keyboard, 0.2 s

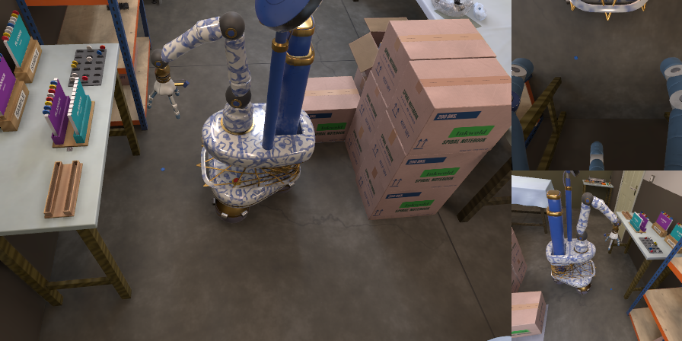R -321 1256 1272, 1 100 0, -38 0 -92, 142, tips 0 -82 146, 71 41 147, -71 41 146. Base. Camera 1915, 4 80 59, 100 -6 0

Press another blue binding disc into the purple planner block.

> f17
